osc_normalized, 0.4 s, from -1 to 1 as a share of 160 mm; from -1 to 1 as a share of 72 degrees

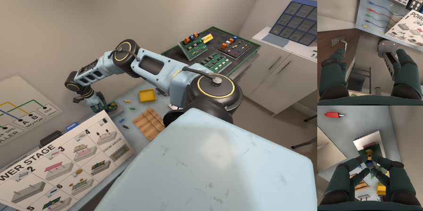R 565 -230 903, -10 -9 -99, 71 -70 0, 7, tips 19 -12 131, 19 10 131, -19 9 130, -19 -8 130. L 411 411 1269, 0 0 -100, 0 -100 0, 112, tips 19 66 131, 19 -66 131, -19 -66 131, -19 66 131. Base. Head -60 56. Camera 88 -60 1496, 28 -49 -83, -86 -50 0

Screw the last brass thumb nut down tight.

[-0.022, 0.053, 0.006, 0.010, -0.039, -0.413, 0.92, 0.000, 0.000, 0.000, 0.000, 0.000, 0.000, 0.000, 0.007, 0.001, 0.000, -0.008, 0.003, -0.001, -0.002, 0.001, 0.000, 0.000, 0.000, -1.00, 0.000, 0.000, 0.000, 0.000, 0.000, 0.000, 0.000, 0.000, 0.000, 0.000, 0.000, 0.000, 0.000, 0.000, 0.000, 0.000, 0.000]
